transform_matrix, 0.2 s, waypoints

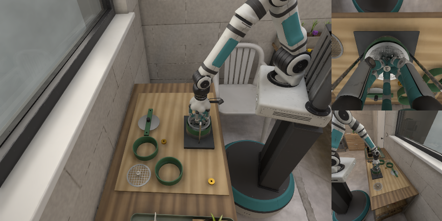R 420 226 126, 0 0 -100, 62 78 0, 12, tips 0 -14 146, 14 -4 147, 8 11 147, -8 11 146, -13 -4 147. Base. Camera 299 939 903, 28 -65 -70, -94 -33 -6
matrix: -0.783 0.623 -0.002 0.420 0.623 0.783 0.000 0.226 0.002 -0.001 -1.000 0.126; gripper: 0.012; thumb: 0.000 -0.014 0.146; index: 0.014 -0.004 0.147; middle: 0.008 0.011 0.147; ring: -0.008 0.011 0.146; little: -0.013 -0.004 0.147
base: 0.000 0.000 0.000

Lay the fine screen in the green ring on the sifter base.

matrix: -0.788 0.616 -0.004 0.421 0.616 0.788 -0.001 0.225 0.002 -0.003 -1.000 0.121; gripper: 0.000; thumb: 0.000 0.002 0.137; index: -0.010 0.003 0.131; middle: -0.005 -0.008 0.132; ring: 0.005 -0.006 0.132; little: 0.009 0.001 0.132
